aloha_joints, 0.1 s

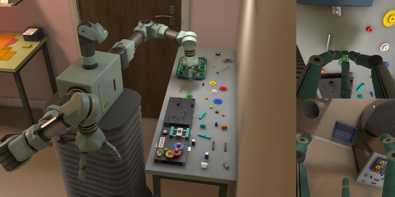R joints 170 77 -131 113 -135 164 53, 285 -443 321, 0 0 -100, 0 100 0, 142, tips 0 -82 147, 71 41 147, -71 41 147. L joints 94 95 -95 112 -122 102 27, 335 524 76, 9 -3 -100, 74 67 5, 14, tips 0 14 147, 13 -8 147, -13 -8 147. Torso joints 343. Base. Camera 788 -1107 1164, -33 74 -59, 92 38 -4
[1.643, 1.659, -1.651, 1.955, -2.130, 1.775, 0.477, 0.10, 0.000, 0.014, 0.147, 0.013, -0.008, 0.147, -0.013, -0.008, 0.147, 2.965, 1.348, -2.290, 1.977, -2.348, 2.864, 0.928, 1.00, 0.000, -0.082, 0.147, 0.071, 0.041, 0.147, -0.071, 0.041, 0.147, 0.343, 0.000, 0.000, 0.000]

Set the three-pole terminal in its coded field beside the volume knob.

[1.664, 1.793, -1.641, 1.888, -2.146, 1.828, 0.243, 0.00, 0.000, 0.008, 0.144, 0.007, -0.004, 0.144, -0.007, -0.004, 0.144, 2.966, 1.344, -2.292, 1.973, -2.348, 2.866, 0.925, 1.00, 0.000, -0.082, 0.147, 0.071, 0.041, 0.147, -0.071, 0.041, 0.147, 0.341, 0.000, 0.000, 0.000]
